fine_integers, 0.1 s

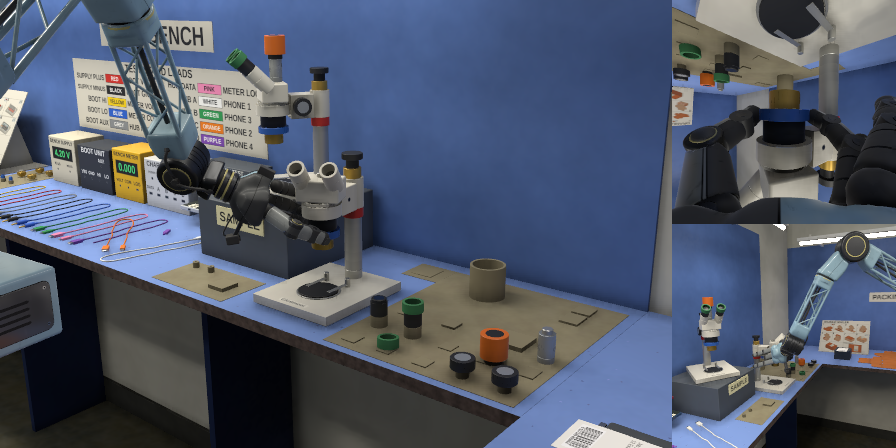R 846 24 152, 55 -69 -47, 80 60 4, 60, tips 0 -42 176, 30 118 162, 0 41 178, -30 114 166. Base. Camera -323 -855 599, 78 56 -29, 58 -82 -2
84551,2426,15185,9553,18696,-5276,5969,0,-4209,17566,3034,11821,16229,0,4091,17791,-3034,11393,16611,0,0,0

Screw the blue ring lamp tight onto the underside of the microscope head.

84521,2324,15170,8140,19162,-4515,4445,0,-3054,17379,3034,11011,16836,0,2120,17388,-3034,10966,16891,10,1,-3
